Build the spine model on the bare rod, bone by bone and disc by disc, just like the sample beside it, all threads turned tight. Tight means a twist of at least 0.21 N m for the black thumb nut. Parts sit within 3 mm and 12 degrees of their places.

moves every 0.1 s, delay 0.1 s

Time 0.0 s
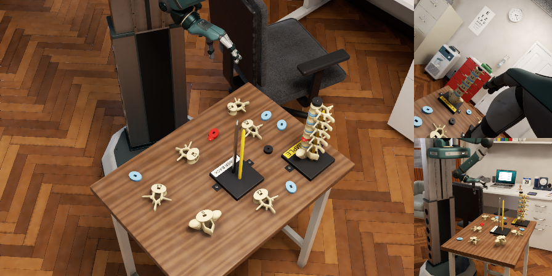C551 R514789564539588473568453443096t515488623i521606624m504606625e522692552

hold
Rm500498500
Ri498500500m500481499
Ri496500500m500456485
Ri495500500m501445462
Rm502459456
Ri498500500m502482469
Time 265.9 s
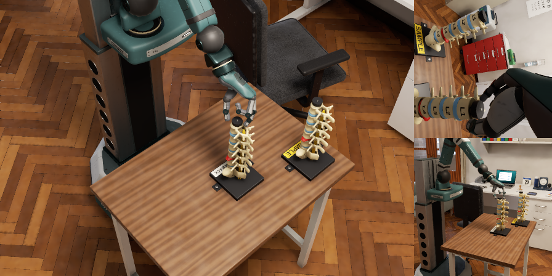C551 R522787498485585449595498468024t515519624i515574625m507543574e463680581

R499502503485490504500
R499501501492495502500
hold
hold
Rt500505500i500495500
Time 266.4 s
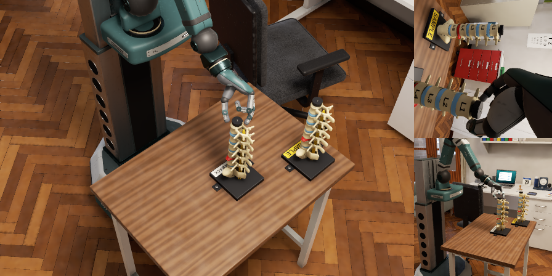C551 R522787498490568428599500486024t515519624i515574625m507543574e464680581

hold
Ri500495500
Rt500504500i500495500
Ri500495500
Rt500503500i500500499
Rt500504500i500501500
R500500500t500505499i501492498
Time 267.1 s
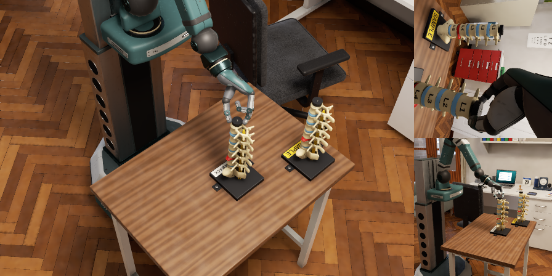C551 R522787498490569428599500486015t515526624i515569625m507543574e464680581

Rt501516495i503479494m500500498
Rt503527490i505469488m500500497
R500500500501500500500m500500497
R500499499506503499500t501519494i503479493m500500497
R500498498511507497500m500500497
R500498496517512495500t502522493i504477492m500500497
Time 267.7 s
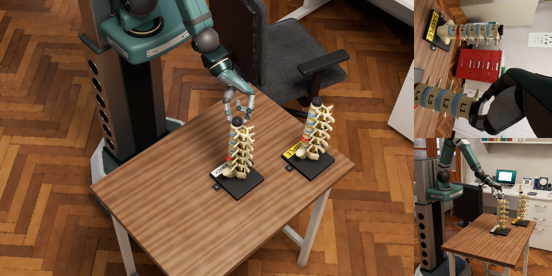C551 R522787498489571431599500484012t515527624i515565625m507543570e464680582

R501497496520515495500t503526491i505474490m500500497
R500497496518514495500t504529489i505472488m500500497
R500498498513512496500i504472488m500500497
R500499499507507498500t505528490i501474490m500500497
Rt505521493i500482494m500500497
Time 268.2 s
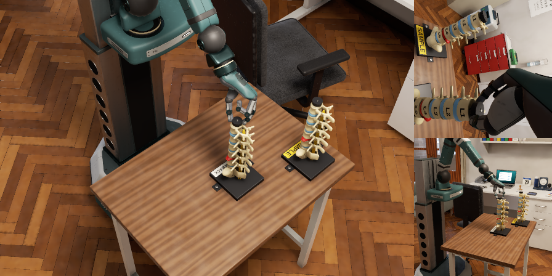C551 R523787498483589458593500462012t513527624i518564625m507544566e464680581

Rt507521493m500501498
Rt505525491i492481492
Rt507527490i499477491
R497499497501502499500t508532488i503474489m500501500
R497498495506508496500
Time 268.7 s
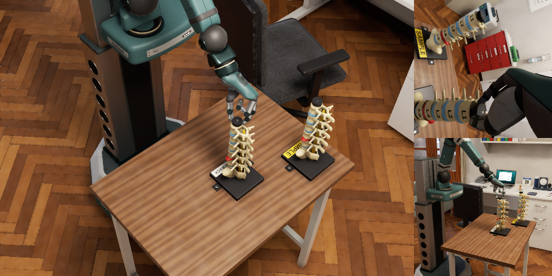C551 R523787498483590461592501461012t513527624i515563625m507544563e464680581

R498498494512516493500t508531488
R497498493516524489500
R496498493517529486500
R495498493515528486500
R495499494511524488500
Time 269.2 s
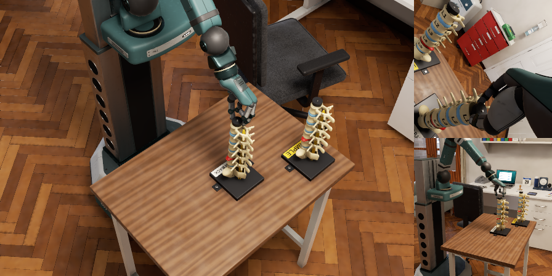C551 R523787498488598486575500434011t515528624i517564625m507545563e464681578

R495499495506515493500
R494499496502506497500t502526489i503474488
hold
hold
R494499496501505498500
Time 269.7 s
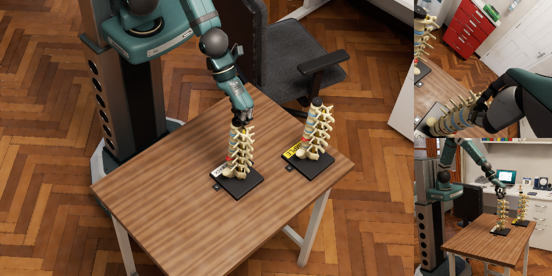C551 R524787498498600499559500419007t519531623i518562625m507545563e464681578

R494499496503509495500
R493499495503510494500
R493499495503510495500t498524490i502474488
R492498496502507497500
hold
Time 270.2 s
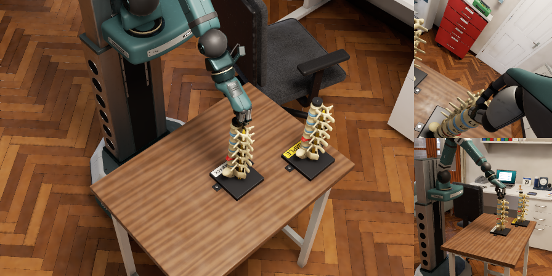C551 R524787498505600503548500412002t523536622i518561624m507545563e464681577

hold
Rt497516494i501481492
Rt499506498i500493498
Rt500499500i500501500
Rt499497500i500503500
Rt499496500i500504500
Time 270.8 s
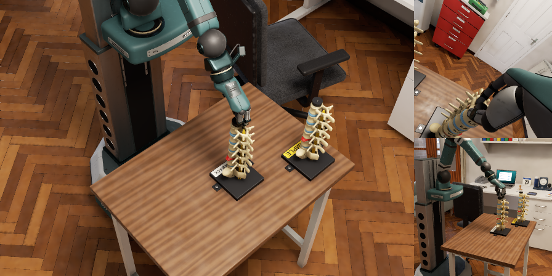C551 R523787497506600504546501411006t524533623i519564625m507545563e464681577

Rt493488501i498509500m500499505
R498499499500500500500t489487501i498510500m500498507
R499500500t488487501i497509500m500498507
Rt495495501i498502500m499500506
R501500500t499500501m499500505
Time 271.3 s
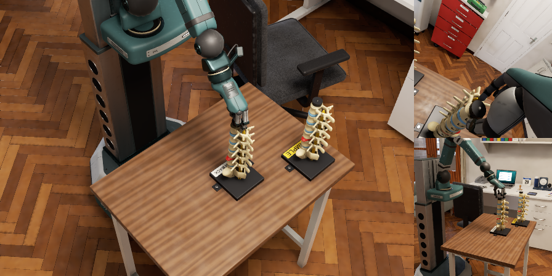C551 R522787497506600504546501411027t515517624i516576625m507543570e464681578

R501500500499499500500t501503500i499498500
R501500500497494504500
R501500501495486508500
R501500502489476513500
R502500503484468517500
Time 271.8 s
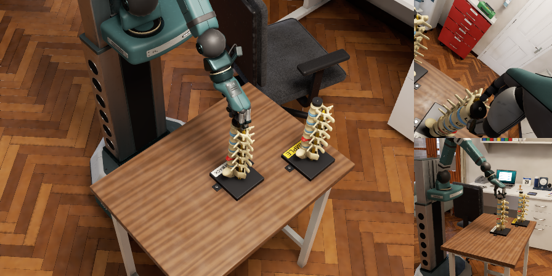C551 R522787497498600498558500419024t515520624i515575625m506543574e464681578

R503501505478464518500
R502502507474463518500
R500503507470466516500
R500503506469471513500
R500503505475480509500
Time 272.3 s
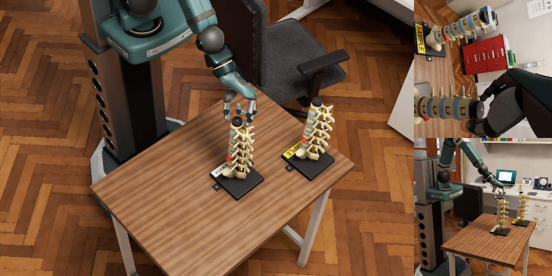C551 R522787498485584448595498470024t515520624i515575625m506543574e463680581

R500502504482487505500
R500501502491494503500
R499500500497498501500
R500500500
hold
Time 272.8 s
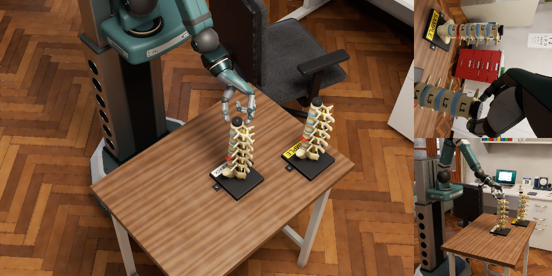C551 R522787498490569428599500486024t515520624i515575625m506543574e464680581

R500500500
hold
Rt500504500i500495500
hold
Ri500495500
Rt500503500i500495500
Rt500503500i500495500
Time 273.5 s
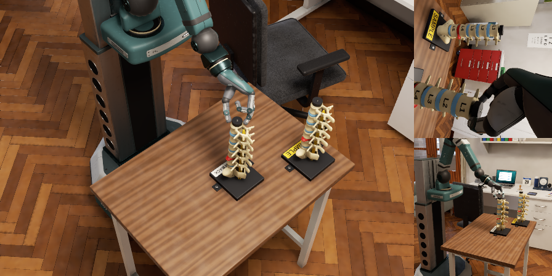C551 R522787498490569428599500486018t515523624i515570625m506543574e464680581

Rt500503500i500495500
Rt500504500i500499500
Rt500500499i500498499
Rt501511497i502487496m500501499
Rt502523493i504475491m500500497
Rt503530489i505469487
Rm500500497
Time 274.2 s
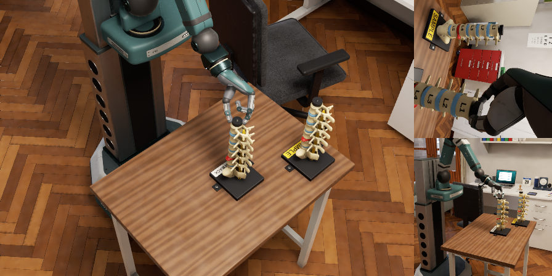C551 R522787498490569428599500486012t516527624i516565625m506543572e464680581

R500500500503502499500m500500497
R500499499508505498500m500500497
R501498498514509497500m500500497
R501497497519513495500
R501497496519515495500m500500497
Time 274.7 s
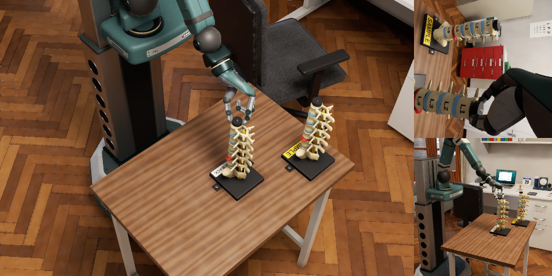C551 R522787498486579441597499476011t515528624i516565625m506543567e464680582

R500498497516514495500
R499498498510510497500t505530489m500500497
hold
R499499499501501500500t508530488i504472488m500501498
hold
